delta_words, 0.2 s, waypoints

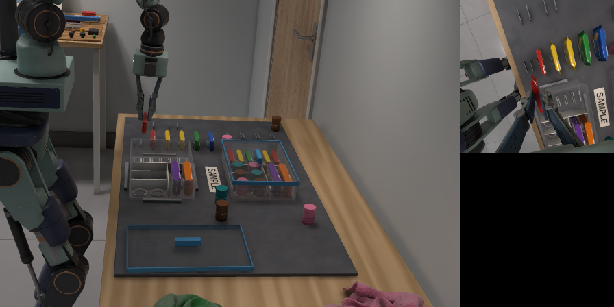R -193 682 1784, -7 100 -1, 99 7 9, 13. Base. Camera 822, 3 41 91, 100 -8 0

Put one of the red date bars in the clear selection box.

R right 1 down 1 near 51 tipnear 1 ccw 1 tipleft 3 close 3 B500500500
